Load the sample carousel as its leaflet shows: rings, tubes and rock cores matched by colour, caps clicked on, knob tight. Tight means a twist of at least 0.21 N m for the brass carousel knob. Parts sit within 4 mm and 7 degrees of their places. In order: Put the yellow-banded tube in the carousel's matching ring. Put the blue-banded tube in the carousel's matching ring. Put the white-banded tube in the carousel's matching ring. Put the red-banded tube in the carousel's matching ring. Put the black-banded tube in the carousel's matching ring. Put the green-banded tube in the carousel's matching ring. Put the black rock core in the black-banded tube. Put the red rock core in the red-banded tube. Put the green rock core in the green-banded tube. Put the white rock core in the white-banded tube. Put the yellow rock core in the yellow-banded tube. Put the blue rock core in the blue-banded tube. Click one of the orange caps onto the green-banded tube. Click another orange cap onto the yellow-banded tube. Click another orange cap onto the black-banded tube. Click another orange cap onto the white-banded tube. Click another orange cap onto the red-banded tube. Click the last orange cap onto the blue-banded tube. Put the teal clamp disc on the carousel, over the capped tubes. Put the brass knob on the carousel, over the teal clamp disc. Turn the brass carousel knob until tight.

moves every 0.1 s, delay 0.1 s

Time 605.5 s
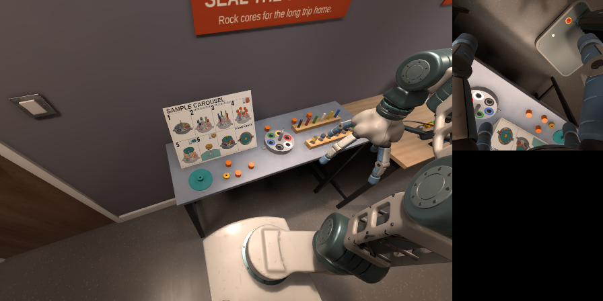C552 R596607326500600500403500476160t500407658i593500658m500593658r407500658e571551263 E486551

hold
B498500497
B494500488
B488500476
B482501464
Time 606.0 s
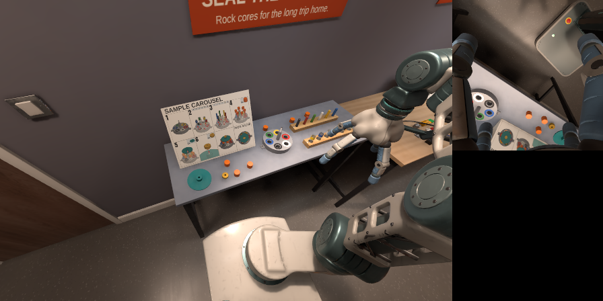C552 R596607326500600500403500476160t500407658i593500658m500593658r407500658e571551264 E486551

B477501454
R501500499 B472501445
B468502438
B464502430
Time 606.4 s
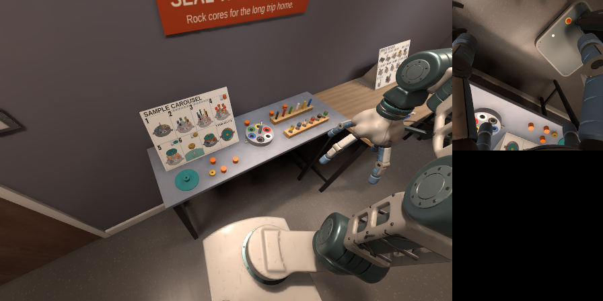C552 R596607326500600500403500476160t500407658i593500658m500593658r407500658e571551266 E486551

B462503427
R500500499 B460503424
B460503423
B460503425
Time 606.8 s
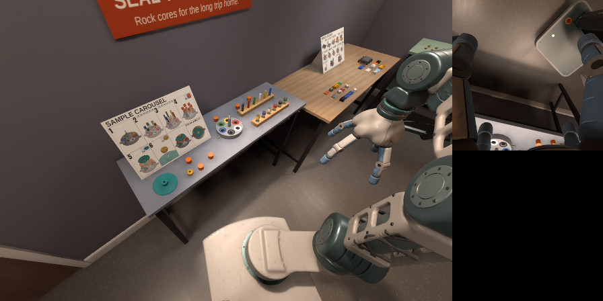C552 R596607326500600500403500476160t500407658i593500658m500593658r407500658e570551266 E486551

R499499500 B461503426
B463503430
B467502437
B471502445
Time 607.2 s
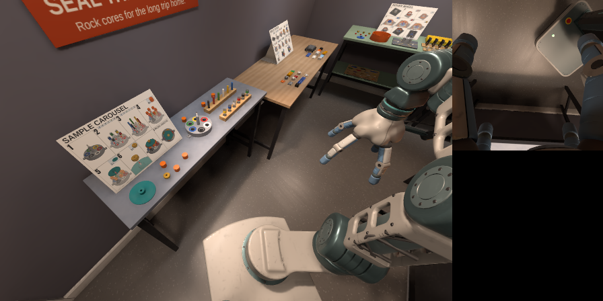C552 R596607326500600500403500476160t500407658i593500658m500593658r407500658e570551266 E486551

B475501453
B480501463
R499500501 B486501474
B492501484
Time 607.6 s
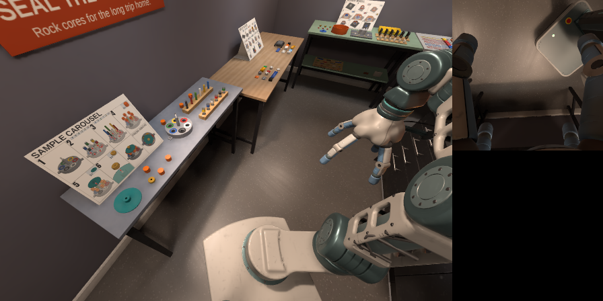C552 R596607326500600500403500476160t500407658i593500658m500593658r407500658e571551265 E486551

R499500502 B500500492
B511500486
B525500470
R500500501 B539499452
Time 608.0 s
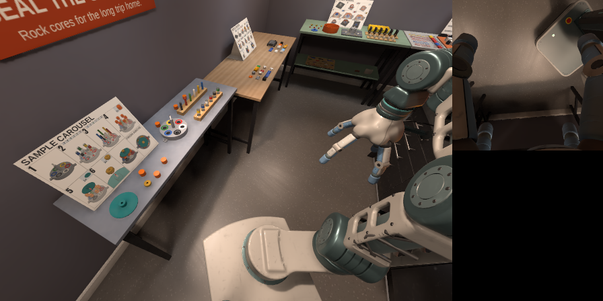C552 R596607326500600500403500476160t500407658i593500658m500593658r407500658e571551263 E486551

B549498438
B555497431
B557496430
B555496434
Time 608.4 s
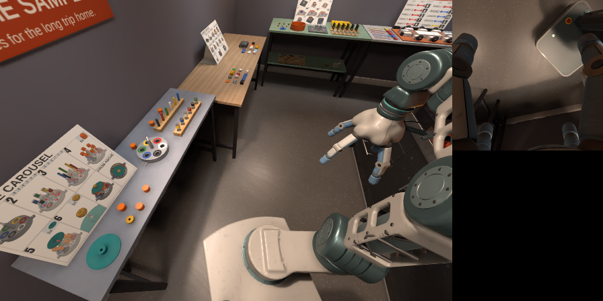C552 R596607326500600500403500476160t500407658i593500658m500593658r407500658e572551261 E486551

B549497443
B539498456
B525499471
B511499488
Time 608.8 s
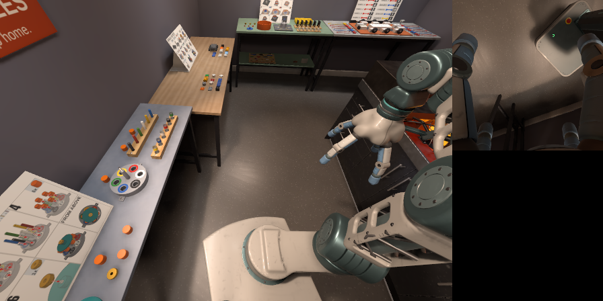C552 R596607325500600500403500476160t500407658i593500658m500593658r407500658e572551262 E486551

R500499498 B508499506
B516500521
B528500534
R498501504 B538501544
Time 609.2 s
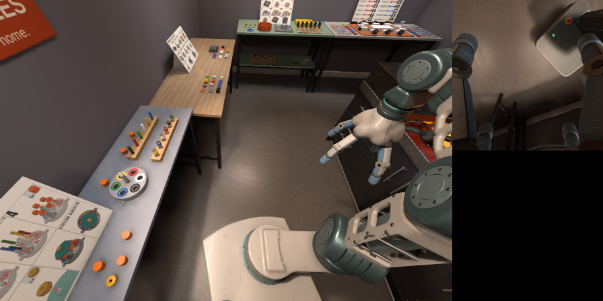C552 R596607326500600500403500476160t500407658i593500658m500593658r407500658e572551261 E486551

B547502554
B555503563
B561503568
B564504571
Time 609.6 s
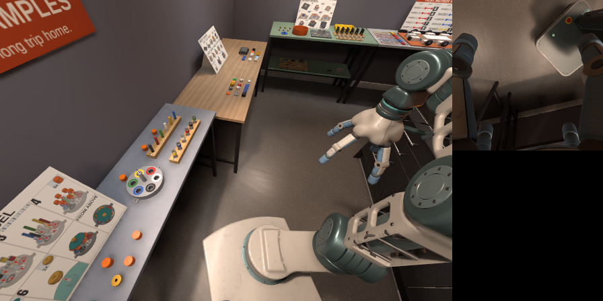C552 R595607326500600500403500476160t500407658i593500658m500593658r407500658e572551259 E486551

R499499500 B565504573
B564504571
B560504566
B555503560
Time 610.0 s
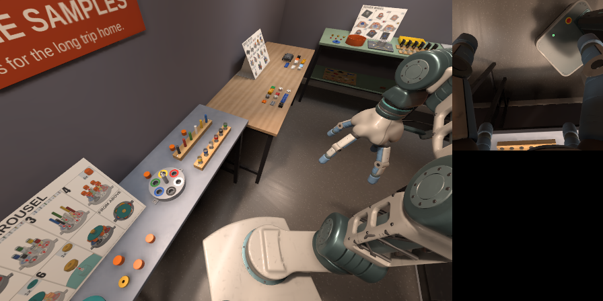C552 R595607326500600500403500476160t500407658i593500658m500593658r407500658e572551259 E486551

B547502551
B538502541
B527501531
R501500498 B516501516
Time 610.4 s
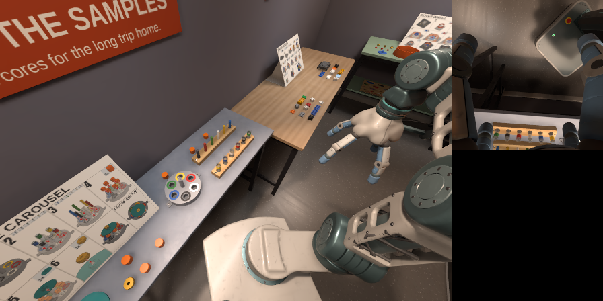C552 R595607326500600500403500476160t500407658i593500658m500593658r407500658e572551261 E486551

hold
hold
hold
hold
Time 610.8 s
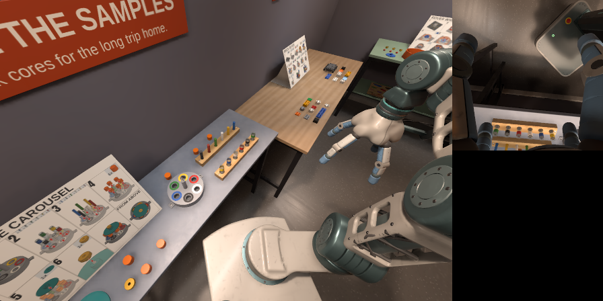C552 R596607326500600500403500476160t500407658i593500658m500593658r407500658e571551264 E486551

B500500500
E514501
E541504
E575507
